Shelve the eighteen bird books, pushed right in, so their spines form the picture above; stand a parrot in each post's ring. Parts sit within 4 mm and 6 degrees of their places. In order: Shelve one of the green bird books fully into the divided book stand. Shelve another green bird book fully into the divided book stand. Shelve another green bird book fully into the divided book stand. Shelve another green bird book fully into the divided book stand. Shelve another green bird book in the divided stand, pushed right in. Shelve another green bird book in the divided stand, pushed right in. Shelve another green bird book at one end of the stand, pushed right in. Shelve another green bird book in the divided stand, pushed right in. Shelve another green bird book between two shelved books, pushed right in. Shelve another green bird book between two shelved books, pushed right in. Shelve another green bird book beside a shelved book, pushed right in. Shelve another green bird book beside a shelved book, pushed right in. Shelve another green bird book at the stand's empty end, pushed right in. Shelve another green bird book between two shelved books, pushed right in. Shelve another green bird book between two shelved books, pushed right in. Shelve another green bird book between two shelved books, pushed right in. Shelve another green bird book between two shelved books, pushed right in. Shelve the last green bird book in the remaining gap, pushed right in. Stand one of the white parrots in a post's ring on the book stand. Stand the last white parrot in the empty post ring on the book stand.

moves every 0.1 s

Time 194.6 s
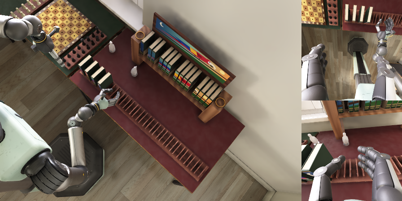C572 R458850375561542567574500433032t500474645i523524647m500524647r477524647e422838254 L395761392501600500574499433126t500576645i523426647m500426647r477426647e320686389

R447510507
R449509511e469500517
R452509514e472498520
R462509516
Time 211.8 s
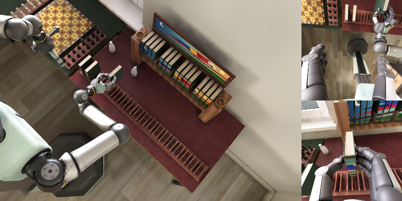C572 R458834393561542566574499432019t500478644i523515646m500515646r477515646e476787300 L395761392501600500574499433126t500576645i523426647m500426647r477426647e319686389

R546484484e523520445
R547484483501501499500
R547483484
R547483484e504523443
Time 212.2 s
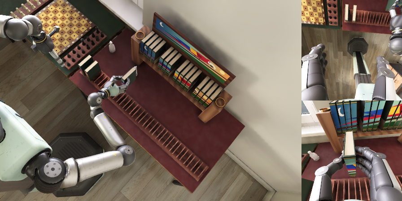C572 R478828387562542566573499432019t500478644i523515646m500515646r477515646e484796275 L395761392501600500574499433126t500576645i523426647m500426647r477426647e319686389

R547482484501500498500
R547481484
R545483485
R546482485501501499500e495509471
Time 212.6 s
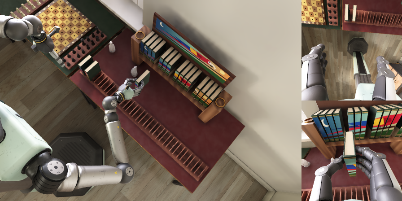C572 R501820380563542566573498432019t500478644i523515646m500515646r477515646e482804255 L395761392501600500574499433126t500576645i523426647m500426647r477426647e319686389

R547481484e498503477
R546481485e498501483
R541484487e494507490
R534487492e494508498
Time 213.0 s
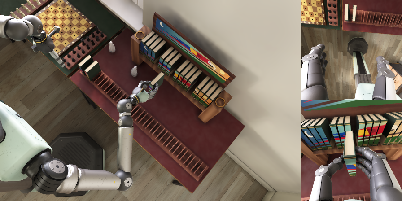C572 R520814374563541566572498431019t500478644i523515646m500515646r477515646e481806247 L396761392500600500574500433126t500576645i523426647m500426647r477426647e320686389

R527491500
R521493508
R514496512
R511497512
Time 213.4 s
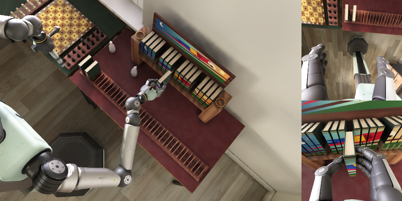C572 R529812378563541566572498431019t500478644i523515646m500515646r477515646e480807251 L396761392500600500574500433126t500576645i523426647m500426647r477426647e320686389

R507497509
R503498504
R500498501
hold
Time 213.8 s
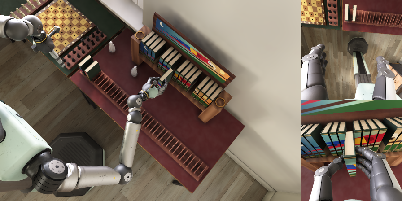C572 R531812380563541566572498431019t500478644i523515646m500515646r477515646e480806254 L396761392500600500574500433126t500576645i523426647m500426647r477426647e319686389

hold
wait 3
R498497500
hold
hold
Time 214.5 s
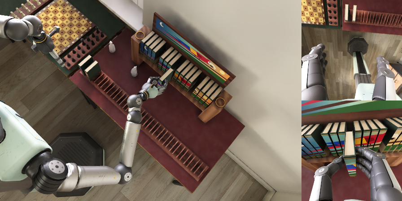C572 R531812380563541566572498431019t500478644i523515646m500515646r477515646e480806254 L396761392500600500574500433126t500576645i523426647m500426647r477426647e319686389

hold
R501498500
R504498501501499499500
R506498505
